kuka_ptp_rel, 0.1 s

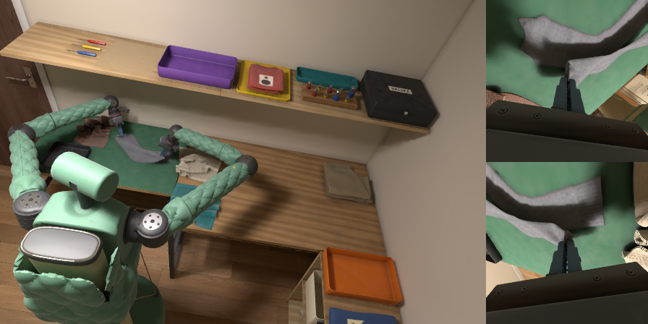R joints 95 45 -103 107 106 -60 49, 743 -98 77, -5 41 -91, 11 -91 -41, 4. L joints 83 39 -87 81 112 -91 -7, 847 190 79, -35 -30 -89, -67 -59 46, 3. Torso joints 572. Base. Camera -589 -500 1547, 68 -5 -73, 9 -99 15

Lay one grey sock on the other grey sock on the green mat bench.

R: PTP_REL {A1 0.50, A2 -0.47, A3 -1.03, A4 -1.38, A5 0.96, A6 0.47, A7 -1.38}
L: PTP_REL {A1 -0.09, A2 -1.04, A3 -0.07, A4 -1.80, A5 -0.12, A6 -0.14, A7 -0.77}
L: GRIP(3.6)
SET_torso({t1 -5.2})
